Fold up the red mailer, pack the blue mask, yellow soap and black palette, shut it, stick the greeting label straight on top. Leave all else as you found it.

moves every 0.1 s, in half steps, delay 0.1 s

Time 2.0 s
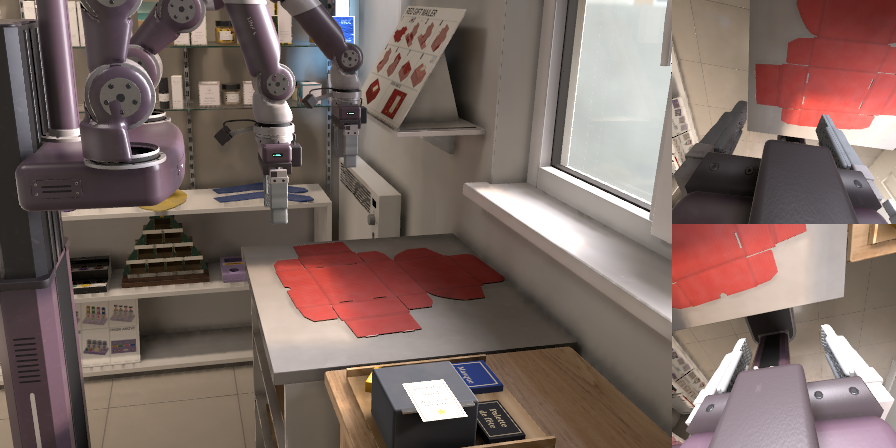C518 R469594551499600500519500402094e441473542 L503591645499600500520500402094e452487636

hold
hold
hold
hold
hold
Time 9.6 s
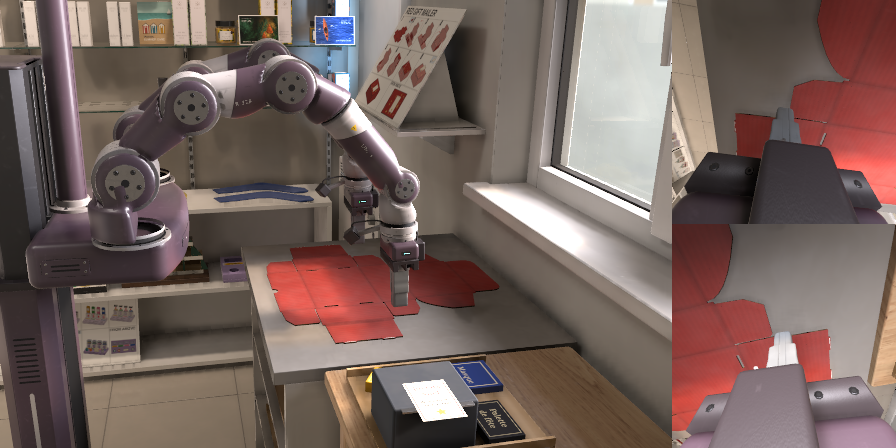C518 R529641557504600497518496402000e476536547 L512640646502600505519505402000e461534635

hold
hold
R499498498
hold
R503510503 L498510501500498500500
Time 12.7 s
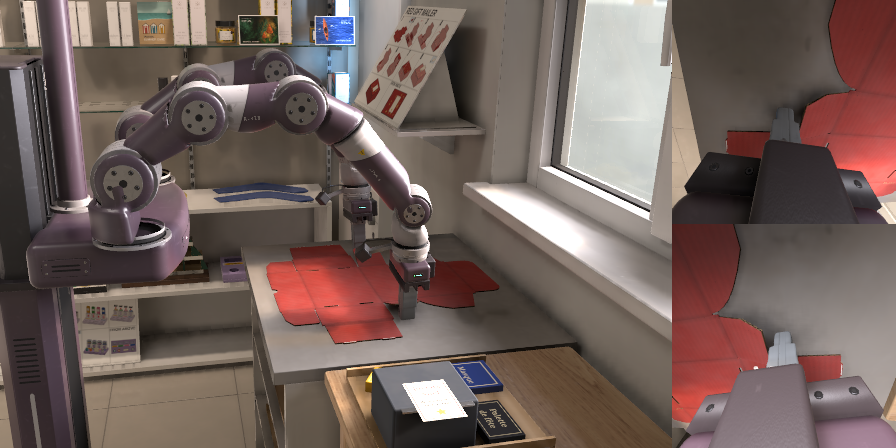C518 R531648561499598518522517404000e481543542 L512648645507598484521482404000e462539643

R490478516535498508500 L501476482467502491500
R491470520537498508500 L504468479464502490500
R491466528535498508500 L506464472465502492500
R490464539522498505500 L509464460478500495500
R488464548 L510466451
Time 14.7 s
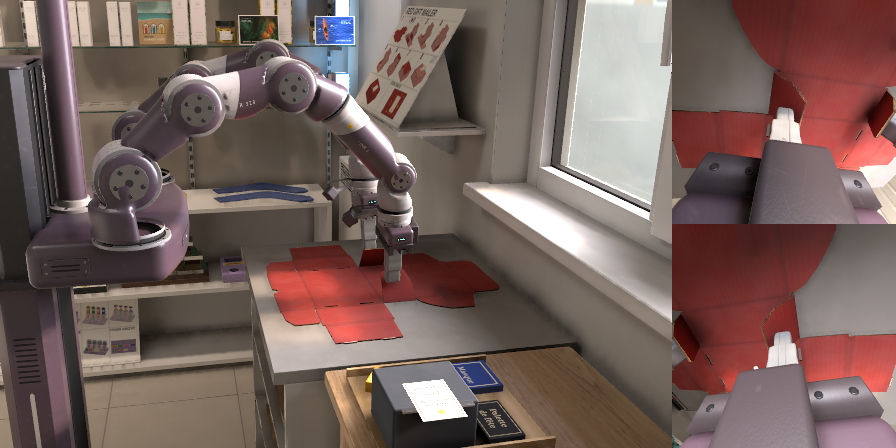C518 R525636578500599512523512403000e474534554 L515636626506599489522488403000e460531629

R479490407483500501500 L439490574514500512500
R450500419486500501500 L419500550512500508500
R425504435488500502500 L402504525509500505500
R408506446492500499500 L395504510507500502500
R404506451493500498500 L394504503507500502500
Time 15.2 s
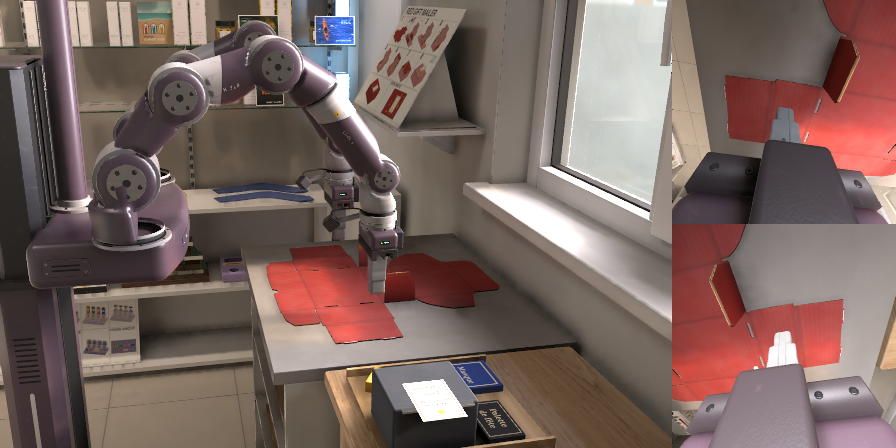C518 R511636559501600502523501403000e468525547 L494636638501600499522499402000e452522633

R406506453493500501500 L393506501507500502500
R407510454493500501500 L395510500507500502500
R406518460493500501500 L398518495505500503500
R411524469 L408524487505500503500
R442516482497500500500 L443516489
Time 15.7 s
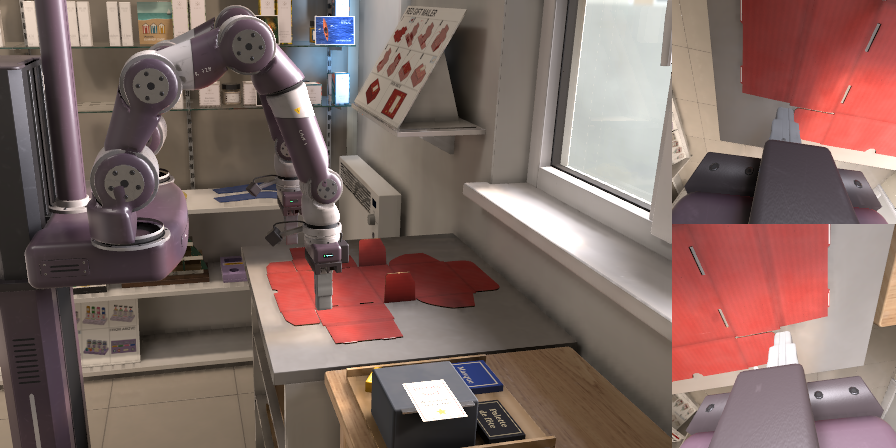C518 R489640549501600496523496403000e460519544 L469639637500600504522504403000e445516632

L479504496
R497500500
R500500500
L497498500
hold
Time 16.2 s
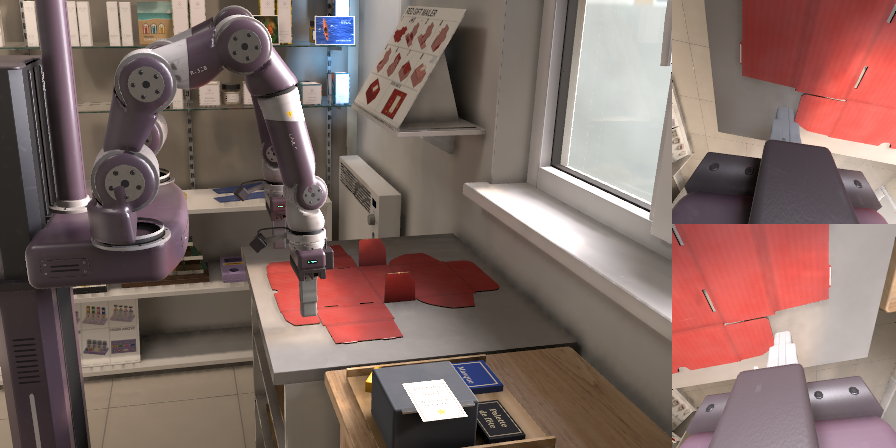C518 R484641548502600495523495403000e458519544 L465641637499600505522505403000e444517631

R496496498
hold
hold
hold
R497518500 L497518497
R497538500 L498538494e527530499
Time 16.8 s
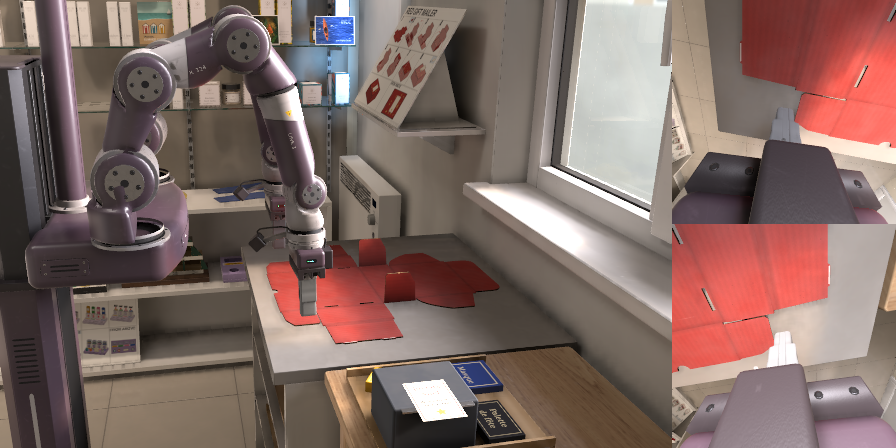C518 R484641547502600495523495403000e458518543 L464641636499600505522505403000e444517631

R499540498 L501540494e530534499
R498530501500500500500 L502532493
R495514509 L500516487
R494504518 L499504483
L499506486
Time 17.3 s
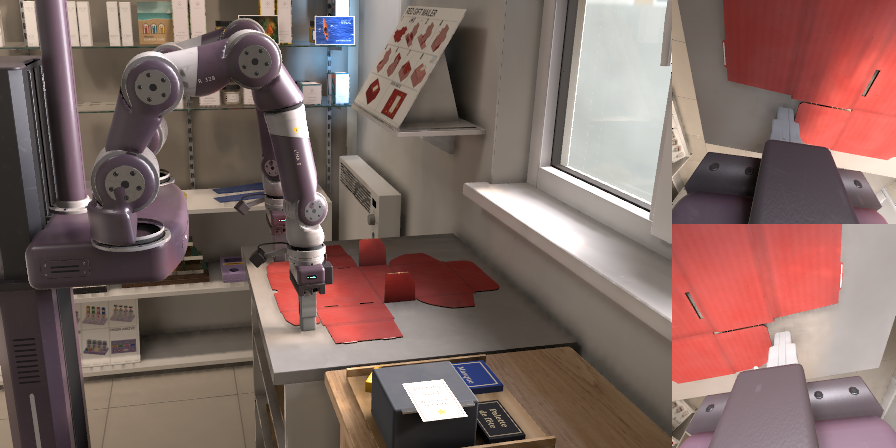C518 R483649548501600495523495403000e461525546 L465648634499600505522505403000e449523629

hold
R498502504 L501502494
R498498504 L501498494
R497492505 L501492494
R497486505 L501486494
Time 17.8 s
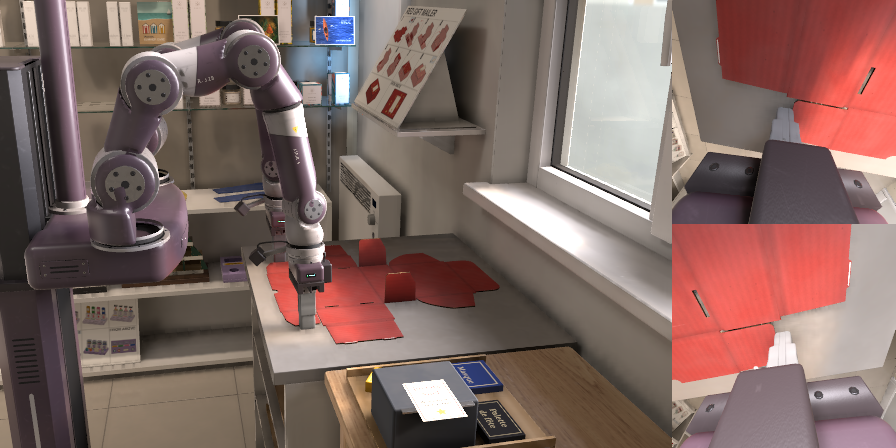C518 R483649549501600495523494403000e461524546 L465648633498600506522506403000e449523629

R495478507 L498478491
R495472509 L500472487
R494466518 L502468483
R493464523 L504466479
R491464533 L505464468
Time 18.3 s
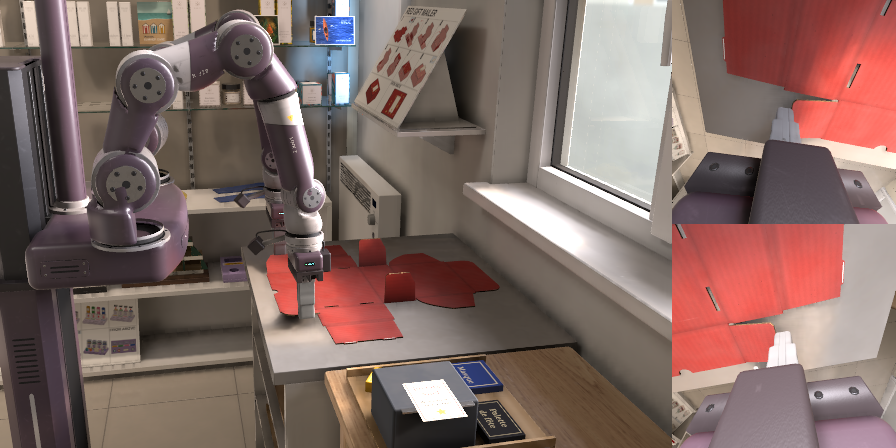C518 R483642551501600494522494403000e456518547 L465641632498600506522506403000e445516627

R491468530 L506468467
R499492493510500502500 L498492504490500498500
R509520454518500503500 L489520544482500494500
R511548456522500505500 L491548546479500493500
R504564479522498505500 L493564523478500495500
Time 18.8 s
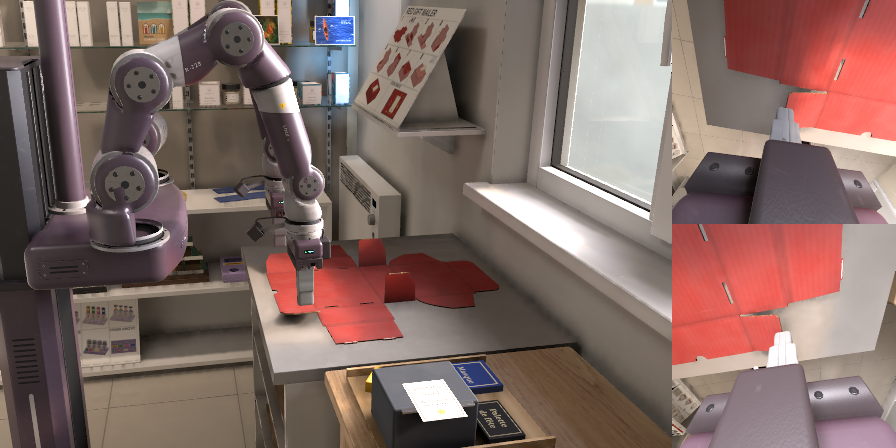C518 R483639550500600500522500402000e456517543 L465638632500600500522500403000e443515630

R497544500521498504500 L499544498478500495500
R493510513524500504500 L502510483478500492500
R491488518528500506500 L501486479472500491500
R494478518533500506500 L502478480467500491500
R495470522536500507500 L505470481464500490500
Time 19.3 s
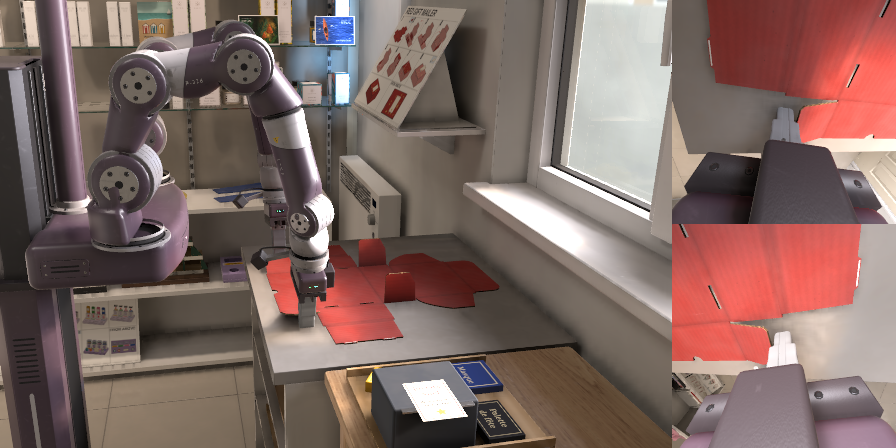C518 R482646550494597525522526406000e459526533 L465646632505597475522474406000e439525641

R493466526535500508500 L507464474465502492500
R489464537522500505500 L508464463477502493500
R488466548 L511466453492500496500
R486476553490500498500 L509476447511500504500
R484488554475500494500 L509488444526500507500
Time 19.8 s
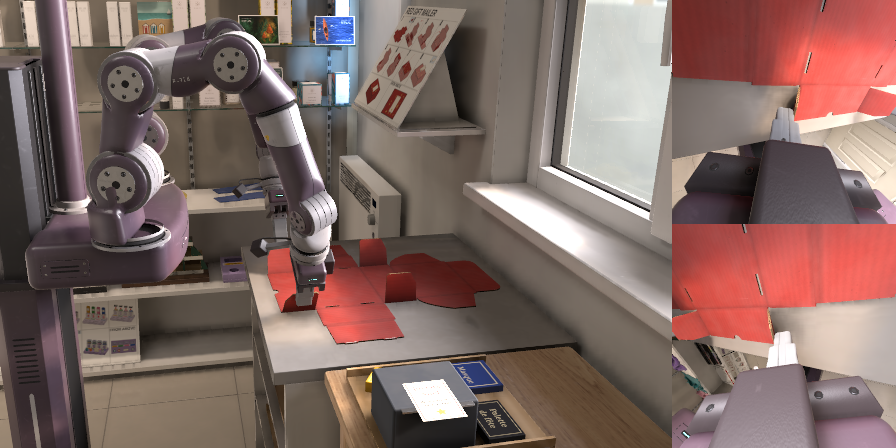C518 R481638560491590543520544412000e455522535 L467637622510590457520456412000e436521637

R487502557471500493500 L512502442528500506500
R487514557477500493500 L513514443524500504500
R489526550485500497500 L511528453515500503500
R490534539493500498500 L508534463507500502500
R493536526 L504536473
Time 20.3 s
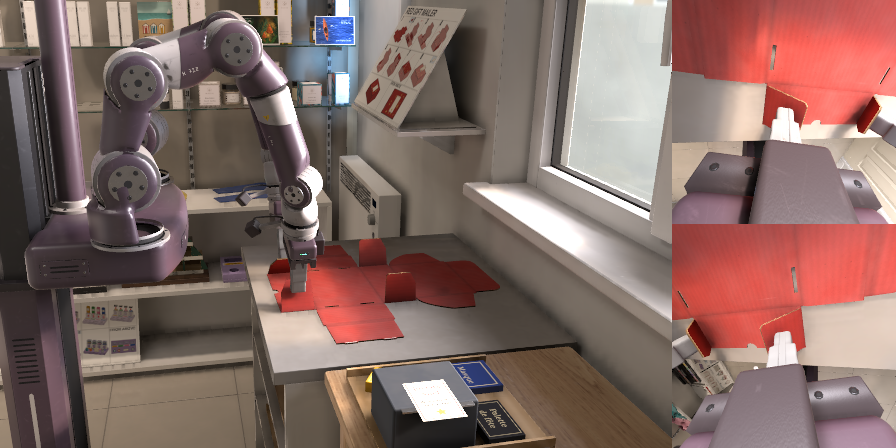C518 R477642574495597522522523405000e455522551 L471641608505597478522477405000e442521622

R495532517503500500500 L502532483496500498500
R496518508 L499520493
R497500500 L497500500499500498500
R498472491496500498500 L496472508507500502500
R502438480488500497500 L494440518514500504500
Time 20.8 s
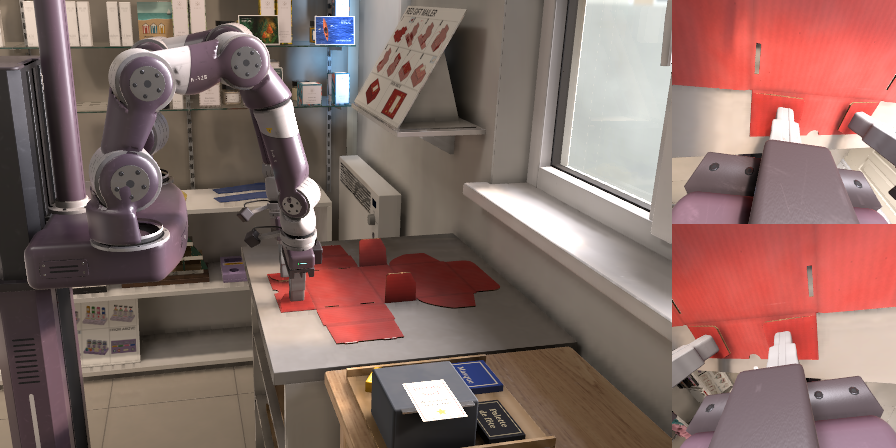C518 R477646577495597522521523405000e455524552 L471646606505597478522477405000e443523621

R504416473482500497500 L492418525518500503500
R503418469478494495513 L493418526519506505510
R503448472484466493500 L513446520517532502509
R503480475492436493528 L536478512512560498507
R504494476495420494500 L548494505507574497500
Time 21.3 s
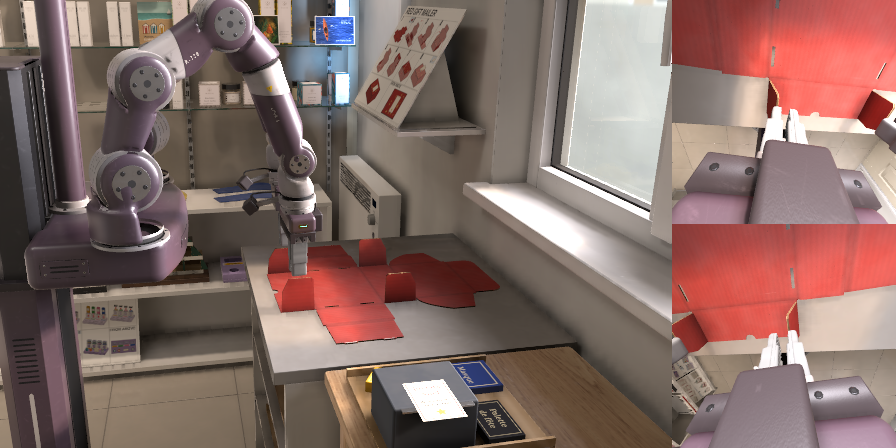C518 R478629571498600509533509406013e449511551 L471629611502600491512491401008e439510620

R502496480495418494519 L548496502506578495517
R499498486495418494500 L546500499505578496500
R495498491495420494522 L545504495505576496519
R497500497495420497500 L544508491506576498500
R497502500495418497525 L546512486506576498521
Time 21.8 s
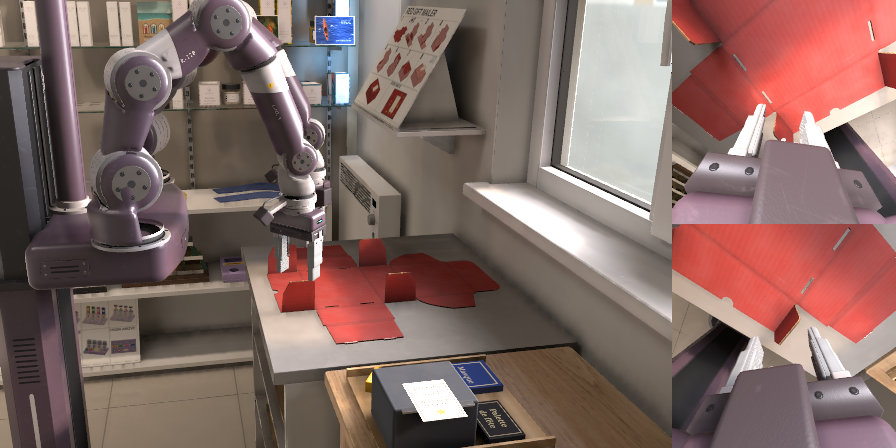C518 R478629566499600505589503454069e448510549 L485629611500600495444496417052e445514618

R498510501495418497500 L547518485505576496500
R497522503495426497500 L545522482505572496521
R500554500497452497500 L536542474503556497500
R504576499499478498500 L526558469502538499500
R504556499 L515542477502518499500
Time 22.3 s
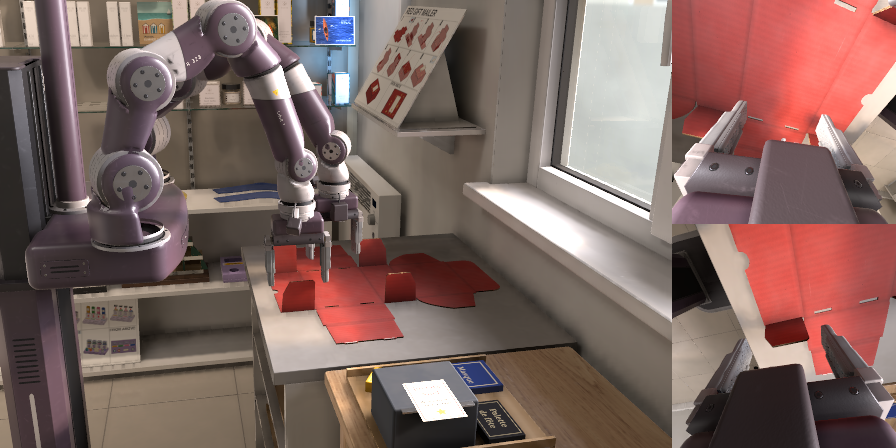C518 R478635567500600500598500520094e452514553 L497636606499600500405499470094e454524614

L504514492
hold
L494498499499500498500
hold
hold
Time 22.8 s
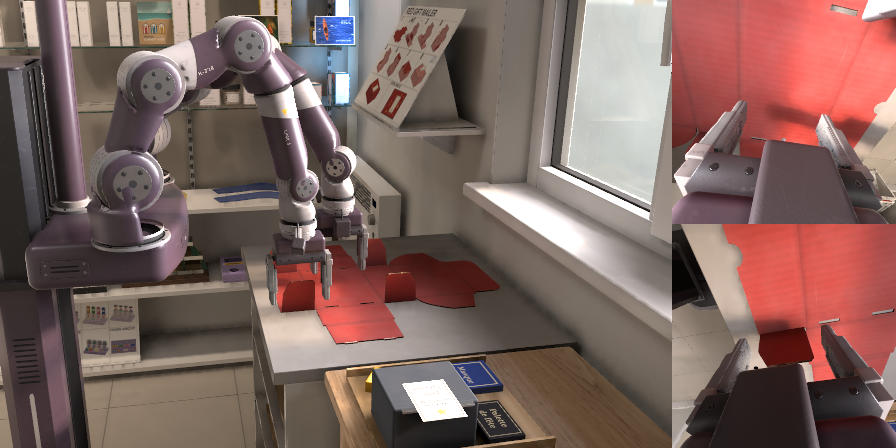C518 R479642566500600500597500523094e456520555 L498641603500600500402500478094e457529612

hold
L498498501
L497496503
hold
hold
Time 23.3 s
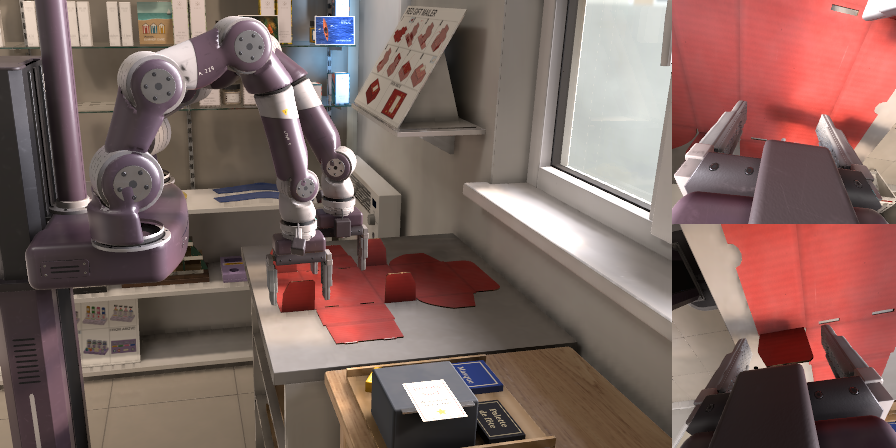C518 R479643566500600500597500522094e456520555 L499641603500600500402500478094e456529612

L497498500
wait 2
L498522501
L498544501
L497542500
R500500500 L499526498
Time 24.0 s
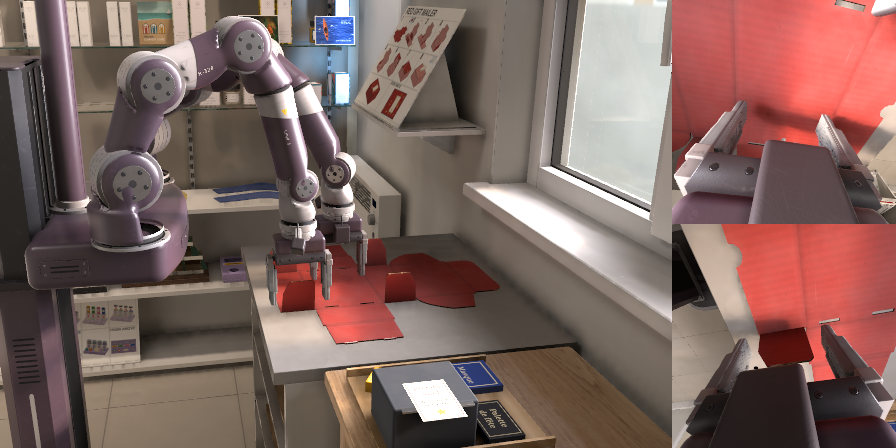C518 R479643566500600500597500522094e456520555 L498646603500600500402500478094e458532611

R506500501 L497514500
R514500502
R521500501
R518502501
R511500501
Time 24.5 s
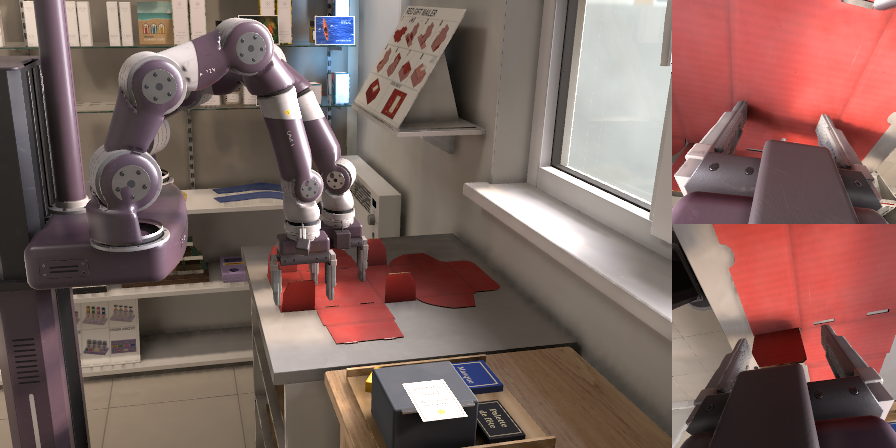C518 R482643566500600500597500522094e458521555 L499648603500600500402500478093e459534611

R506496501
R510486502
R515476506
R522470508
R528466509
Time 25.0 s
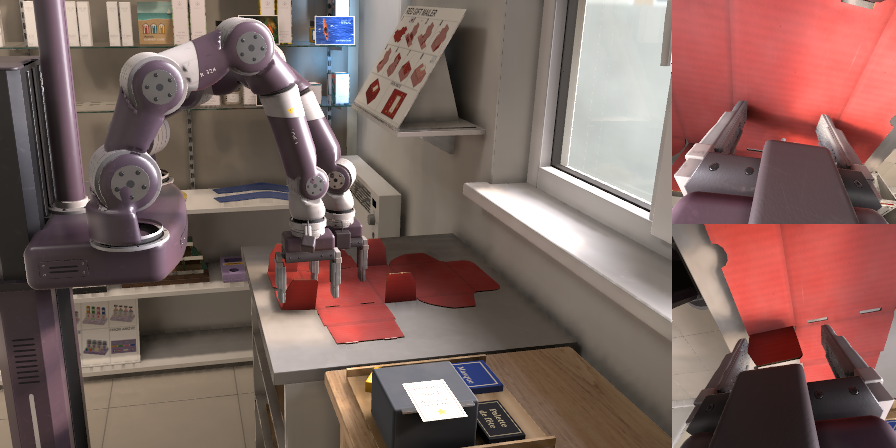C518 R484640567499600500597501523094e457519554 L499648603500600500403500478093e459534611

R536464510
R543466512
R550472514
R553482514
R557494516
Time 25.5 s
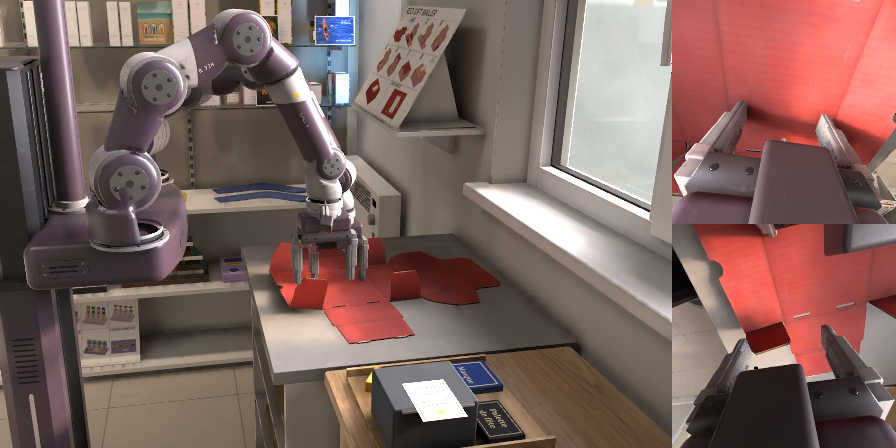C518 R492632569498600500597502522094e457517553 L499648603500600500403500477094e459534611

R558506518502500493492
R554516516502500493500
R546526512
R528526506
hold
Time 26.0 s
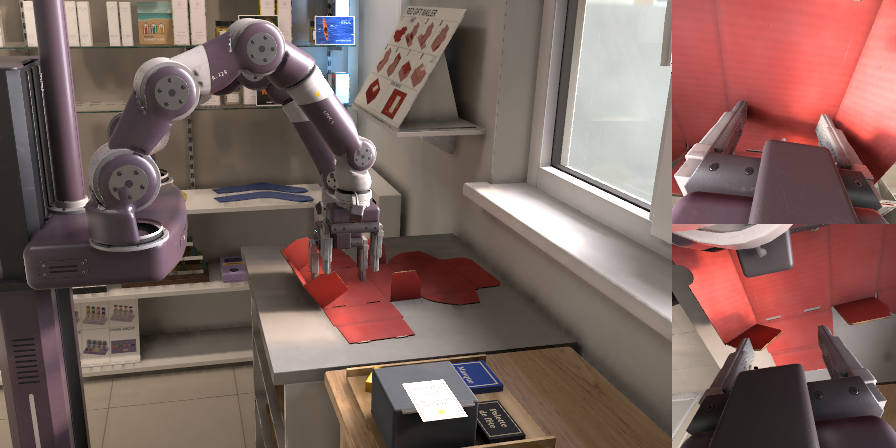C518 R506630573497600499597503523086e464522554 L499648603500600500403500478093e459534611

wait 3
R497522500
hold
hold
R500514500502500493500
R503506500504500492500
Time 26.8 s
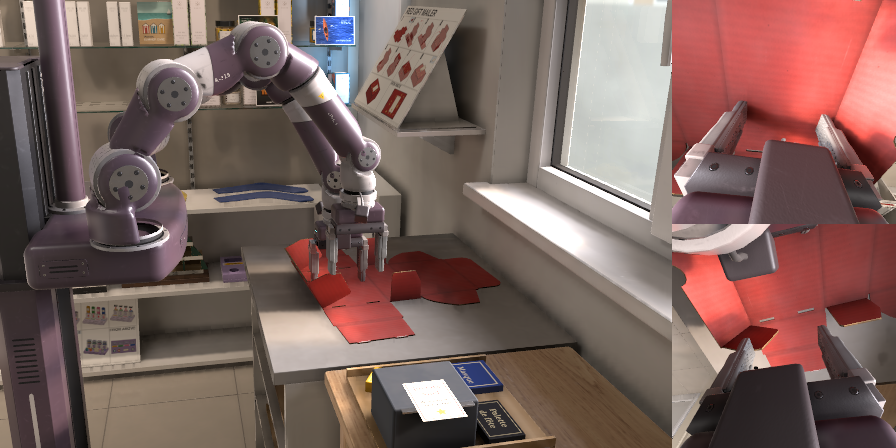C518 R506630573498600499597503523086e464522554 L499648603500600500403500478093e459534611

R511506504506498488500
R522506508504496486500
R525508508503494485500
R525510508505494483500
R523512510506494485500
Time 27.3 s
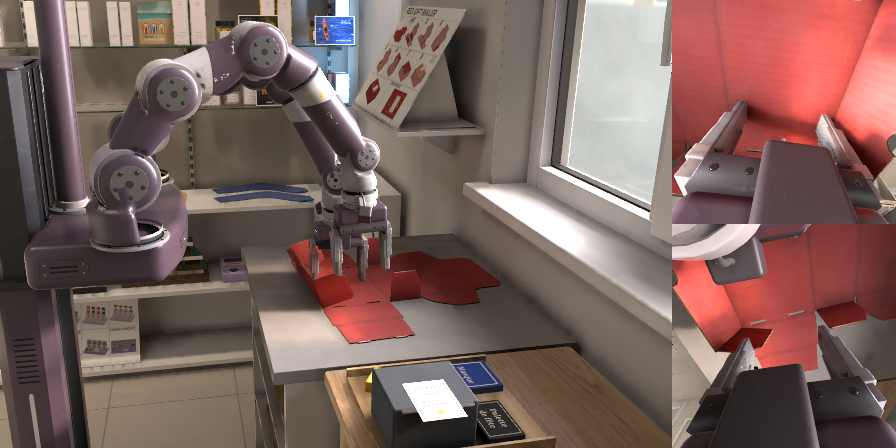C518 R510630574505600501597495525086e463522554 L499648603500600500403500478093e459534611

R519512508504494486500
R511510504
hold
hold
hold
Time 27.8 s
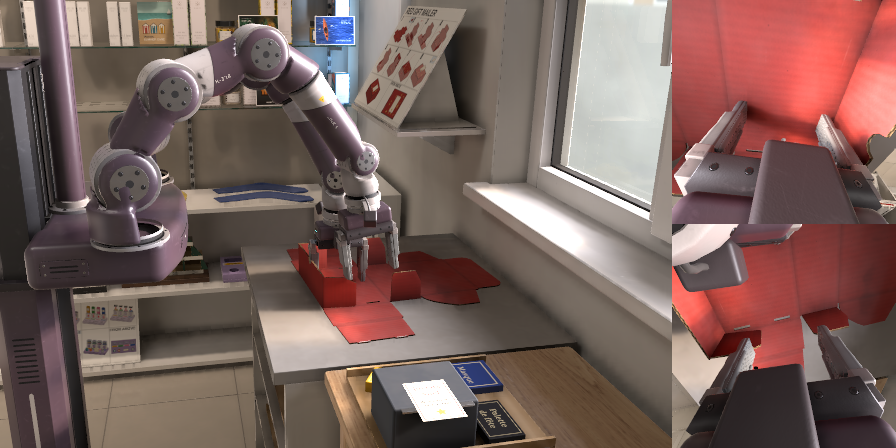C518 R514631576513599504595487528086e464523555 L499648603500600500403500478093e459534611

L500478500500494500500
L503442500500488500500
L504414499500490497500
L493410498502496499486
L468428489
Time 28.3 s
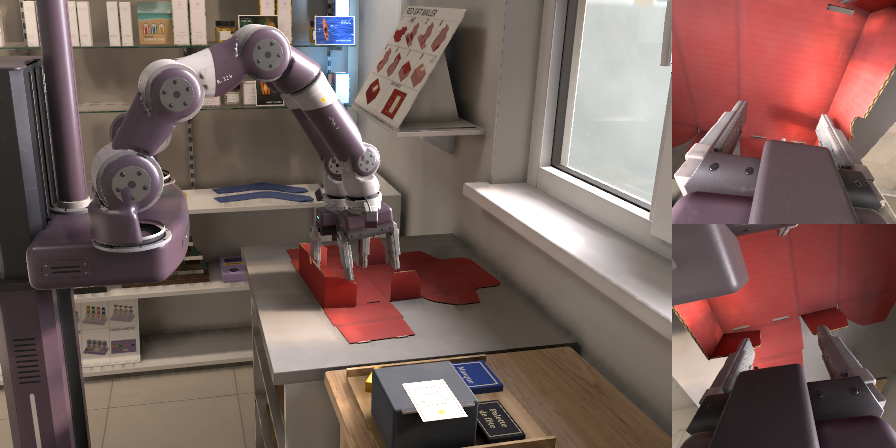C518 R515632576513599504595487528086e464523555 L500635603500600500404500472091e453523612

L444452481500500500480
L426480478
L420504477500500503480
L446538484
L477560493
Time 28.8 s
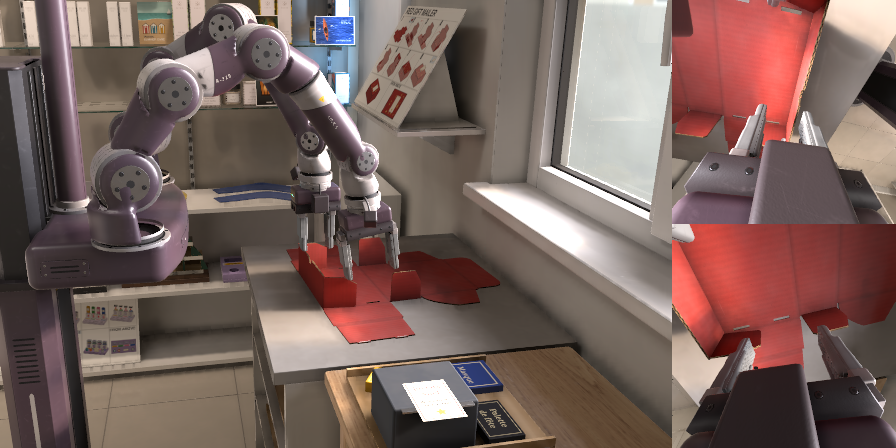C518 R514631576513599504595487528086e464523555 L484629598500600500404500471039e444516609

L492546499
R498504501 L497516500
hold
L497498500499500498460
hold
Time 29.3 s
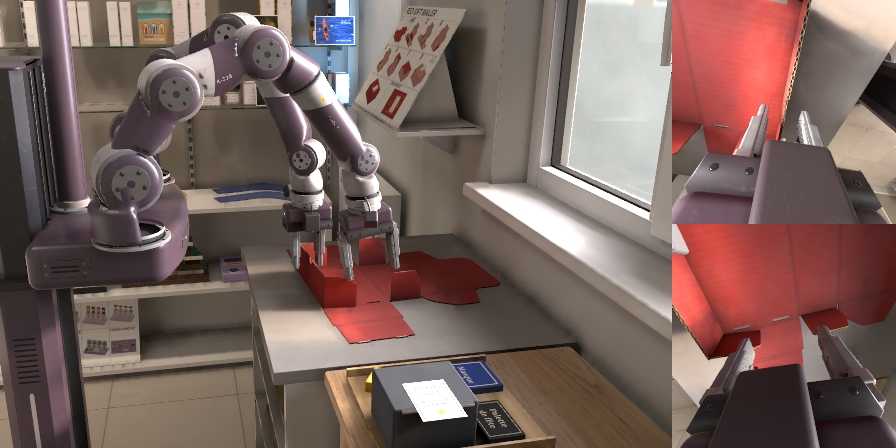C518 R515632576513599504595487528086e464523555 L482636598499600500404500471039e447519608

hold
hold
hold
hold
R500498500
R508476501500502497500
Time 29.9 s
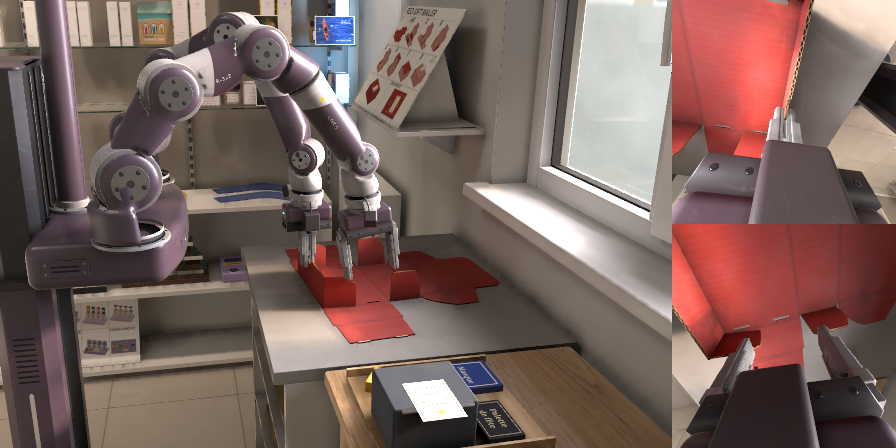C518 R514632576513599504595487528086e464523555 L482636598500600500404500471002e447519609

R524454504500506497508 L497498500
R549466507500510497500 L493498503501506502500
R567498510502514496500 L488500507501512502500
R552538510 L488500510501512502500
R525566506500506497500 L488500510501510502500
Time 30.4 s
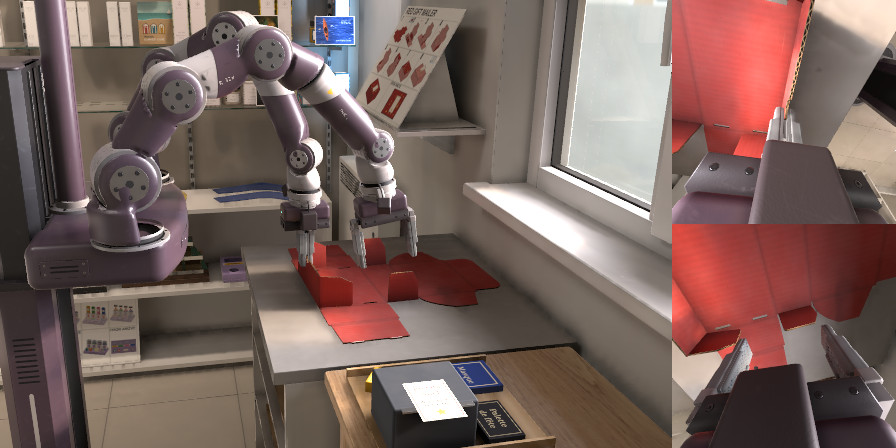C518 R524626577515599503596485522094e466524555 L481636599501600500403500476002e446519609

R504582502 L489504506501508502500
R496580501 L493506503
R494550499 L496506501
R496518501 L496506501
hold
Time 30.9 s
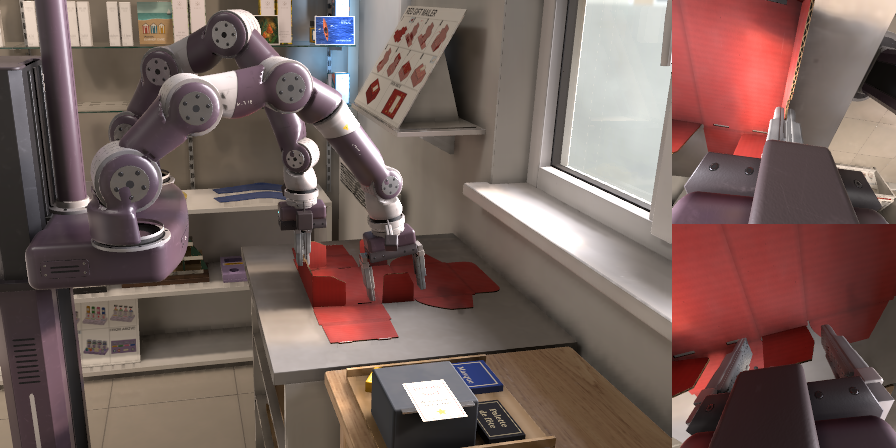C518 R527644578515599503597484519094e473537558 L480636600501600500402501481002e446518609

hold
hold
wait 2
R501498502
hold
hold
